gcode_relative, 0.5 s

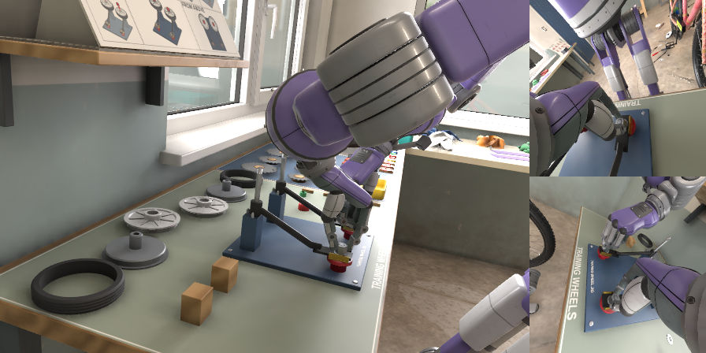R 297 -77 57, -1 0 -100, 50 87 -1, 3, tips 15 35 124, 17 60 125, 6 45 62, -10 42 56. L 296 73 57, 0 0 -100, 87 49 0, 3, tips 15 -34 124, 16 -59 125, 6 -45 63, -10 -42 56. Base. Camera 231 756 349, 29 -92 -27, -94 -33 10

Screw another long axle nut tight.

T1 G91 G1 X-0.1 Y-0.6 Z0.8 A0.3 B0.0 C-41.2 S0.0
T2 G91 G1 X-0.3 Y-0.4 Z0.2 A0.0 B0.1 C-40.8 S0.0
